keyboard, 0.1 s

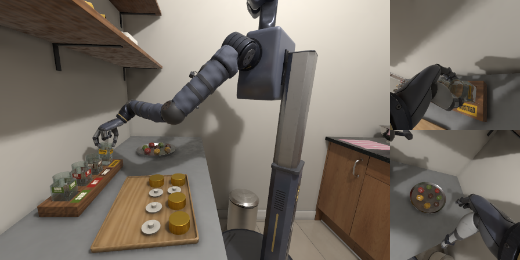R -31 90 1047, 0 100 0, -78 0 63, 96, tips 15 -12 123, 21 106 124, 4 106 125, -13 107 122, -28 104 102. L -423 263 807, -12 99 -9, 81 15 57, 46, tips 15 -16 124, 23 -76 125, 6 -76 125, -10 -42 56, -22 -42 51. Base. Camera 395, 1 22 98, 100 -2 0

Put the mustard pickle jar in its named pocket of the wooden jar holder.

L> a3 f4 s3 i2 l1 x15
